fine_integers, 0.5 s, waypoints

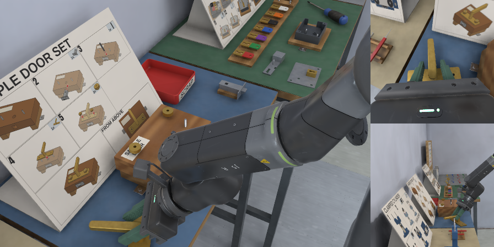R 373 306 39, 26 64 -73, 92 -38 0, 40. Base. Camera -51 343 688, 69 -25 -68, -34 -94 0
37321,30619,3901,-21529,-14324,-8551,3972,0,0,0

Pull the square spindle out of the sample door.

39188,23996,9652,-22397,-13312,-9004,3972,1,-8,0
